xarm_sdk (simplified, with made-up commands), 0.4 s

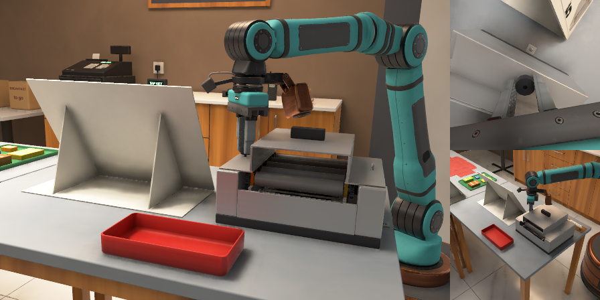R 822 -85 116, 0 0 -100, -35 -94 0, 28. Camera 1440 533 296, -66 -73 -21, -75 67 3
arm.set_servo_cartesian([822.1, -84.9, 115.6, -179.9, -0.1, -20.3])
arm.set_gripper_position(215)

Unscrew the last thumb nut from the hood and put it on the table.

arm.set_servo_cartesian([811.5, -90.1, 144.9, -179.9, 0.0, -22.8])
arm.set_gripper_position(0)
